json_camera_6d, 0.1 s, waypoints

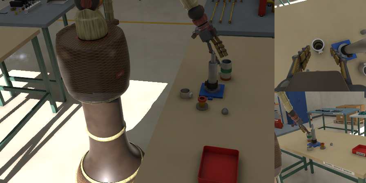R 448 -184 1749, 51 83 23, -52 51 -68, 78. Base. Camera 978, -9 -83 -55
{"arm": {"position": [0.448, -0.184, 1.749], "rotation": [0.686, -0.229, -0.690, -0.518, 0.513, -0.685], "gripper": 0.078}, "base": [0.000, 0.000, 0.000]}

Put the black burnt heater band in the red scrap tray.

{"arm": {"position": [0.372, -0.147, 1.729], "rotation": [0.686, -0.218, -0.694, -0.525, 0.512, -0.680], "gripper": 0.078}, "base": [0.001, -0.001, 0.000]}
